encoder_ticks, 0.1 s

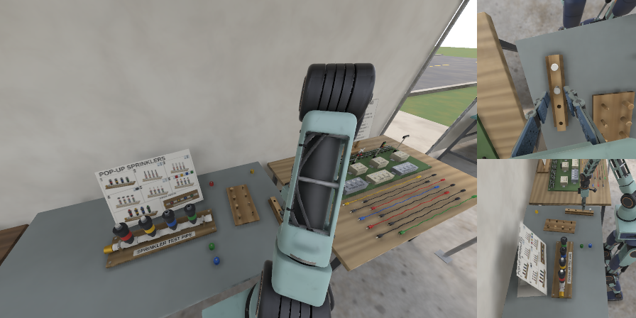R joints 35 31 -7 125 9 24 -53, 323 -255 90, 1 0 -100, -6 100 0, 38. Torso joints 407. Base. Camera 1 106 755, 74 -27 -62, -34 -94 0
2451,2395,1971,3475,2155,2321,1442,38,407,0,0,2048

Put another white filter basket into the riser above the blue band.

2456,2416,1979,3476,2159,2299,1438,38,406,0,0,2048
